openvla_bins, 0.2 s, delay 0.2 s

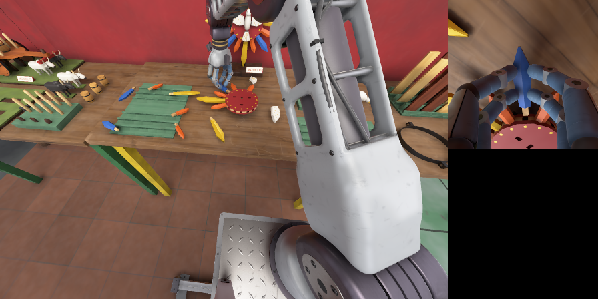R -18 -309 696, -1 56 83, 79 -50 35, 12, tips 18 -15 145, 18 13 145, -18 13 145, -18 -14 146. Base. Camera 1299, 0 -56 -83

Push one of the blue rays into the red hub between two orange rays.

131 130 127 128 128 128 0 128 128 128 128 128 128 128 128 128 128 128 128 128 128 128
